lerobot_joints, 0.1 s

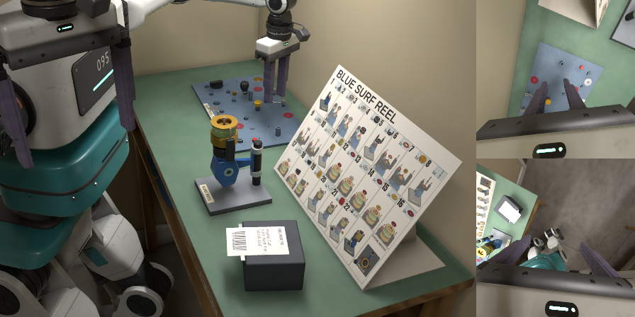R joints 163 62 -108 116 142 -115 100, 243 -278 405, 0 0 -100, -63 -78 0, 128. L joints 87 82 -86 101 90 -92 -12, 401 465 110, -1 -1 -100, -51 -86 1, 42. Torso joints 320. Base. Camera 552 -786 757, -16 81 -56, 98 20 1
{"right_j1.pos": 162.6, "right_j2.pos": 61.6, "right_j3.pos": -108.4, "right_j4.pos": 116.0, "right_j5.pos": 142.5, "right_j6.pos": -115.4, "right_j7.pos": 100.4, "right_grip.pos": 100, "left_j1.pos": 86.9, "left_j2.pos": 81.8, "left_j3.pos": -85.8, "left_j4.pos": 100.7, "left_j5.pos": 90.3, "left_j6.pos": -91.6, "left_j7.pos": -11.7, "left_grip.pos": 33, "t1.pos": 320.3, "forward.pos": 0.0, "left.pos": 0.0, "turn_left.pos": 0.0}

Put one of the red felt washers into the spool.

{"right_j1.pos": 162.4, "right_j2.pos": 61.7, "right_j3.pos": -108.4, "right_j4.pos": 116.3, "right_j5.pos": 142.4, "right_j6.pos": -115.2, "right_j7.pos": 100.5, "right_grip.pos": 100, "left_j1.pos": 84.1, "left_j2.pos": 80.1, "left_j3.pos": -89.1, "left_j4.pos": 92.2, "left_j5.pos": 88.9, "left_j6.pos": -85.2, "left_j7.pos": -18.9, "left_grip.pos": 33, "t1.pos": 322.1, "forward.pos": 0.0, "left.pos": 0.0, "turn_left.pos": 0.0}
